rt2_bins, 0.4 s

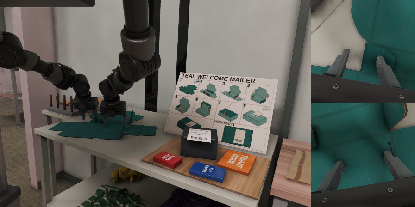R 593 -54 17, 38 3 -92, 9 -100 0, 82. L 653 103 22, 47 4 -88, 8 -100 0, 55. Base. Camera -385 -404 350, 96 16 -22, 17 -99 3

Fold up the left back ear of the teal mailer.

0 128 128 128 128 128 128 66 128 128 156 128 128 128 127 128 128 128
